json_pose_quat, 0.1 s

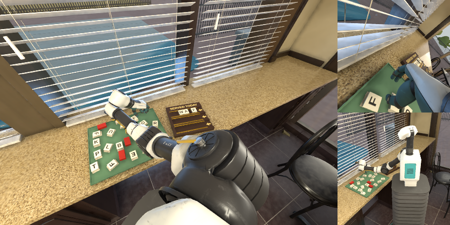R 516 -457 59, -1 -1 -100, -30 -95 1, 42, tips 15 18 124, 23 76 126, 6 76 125, -10 40 66, -21 39 60. Base. Head -56 46. Camera 38 -71 676, 39 -58 -72, -83 -56 0
{"arm": {"position": [0.516, -0.457, 0.059], "rotation": [0.005, 0.988, -0.153, -0.002], "gripper": 0.042, "thumb": [0.015, 0.018, 0.124], "index": [0.023, 0.076, 0.126], "middle": [0.006, 0.076, 0.125], "ring": [-0.010, 0.040, 0.066], "little": [-0.021, 0.039, 0.060]}, "base": [0.000, 0.000, 0.000], "head": [-0.978, 0.800]}

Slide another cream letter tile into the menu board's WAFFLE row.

{"arm": {"position": [0.552, -0.424, 0.052], "rotation": [0.002, 0.992, -0.123, 0.001], "gripper": 0.043, "middle": [0.006, 0.075, 0.125]}, "head": [-0.975, 0.800]}
